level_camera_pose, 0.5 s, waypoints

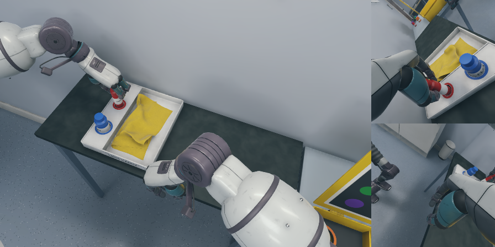R -14 683 211, 19 98 -8, -91 20 37, 21, tips 21 37 153, 30 79 155, 6 79 155. L -218 675 568, 11 97 22, -92 1 38, 18, tips 22 -36 153, 30 -80 155, 6 -69 153. Base. Camera 777, 4 84 55, 100 -4 0
R496671303519598492409520537021t500500500i500500500m500500500 L446669392511597522408501538018t500500500i500500500m500500500 B500500500

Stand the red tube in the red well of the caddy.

R496671303519598492409520537022t500499499i500501500 L446672392511597522408501538003t503483495i500515495m500503499
